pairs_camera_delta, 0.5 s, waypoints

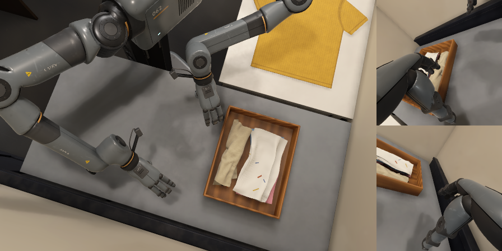R -104 180 995, 22 30 93, 71 61 -36, 96, tips 17 -13 122, 29 105 124, 6 107 125, -18 108 121. L 59 -64 1025, 2 24 97, -38 -89 23, 96, tips 16 12 122, 29 -106 123, 6 -107 125, -18 -107 121. Base. Camera 1165, 0 -20 -98

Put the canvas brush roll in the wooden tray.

R: position x=-4 y=-2 z=-3 rotation rx=+0.0 ry=+0.2 rz=+0.8 thumb thumb_x=+0 thumb_y=+0 thumb_z=+0 index index_x=+0 index_y=+0 index_z=+0 middle middle_x=+0 middle_y=+0 middle_z=+0 ring ring_x=+0 ring_y=+0 ring_z=+0 | L: position x=-22 y=-27 z=+2 rotation rx=-0.3 ry=+1.6 rz=+6.8 thumb thumb_x=+0 thumb_y=+0 thumb_z=+0 index index_x=+0 index_y=+1 index_z=+0 middle middle_x=+0 middle_y=+0 middle_z=+0 ring ring_x=+0 ring_y=+0 ring_z=+0 | base forward=+0 left=+0 turn_left=+0.0
